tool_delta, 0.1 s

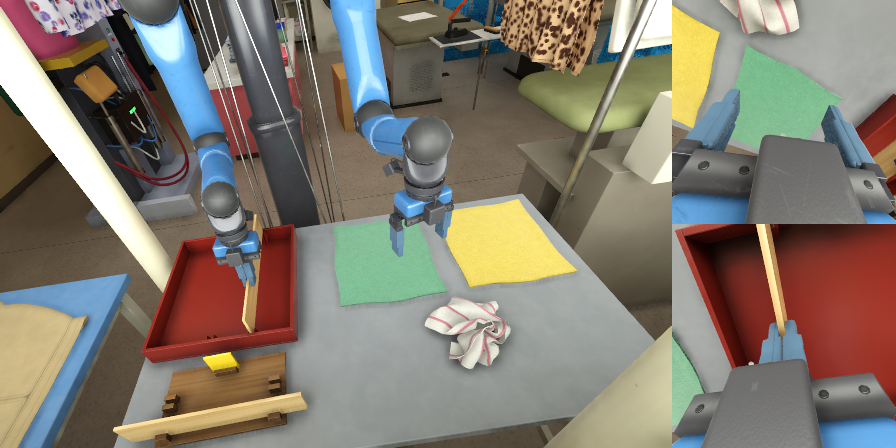R -284 603 505, 2 99 -17, -100 0 -10, 5. L 116 486 479, 0 100 0, -92 0 -39, 94. Base. Camera 708, -8 66 75, 99 12 0

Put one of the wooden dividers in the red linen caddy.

R499500509500503500495 L501500501500500500500 B500500500
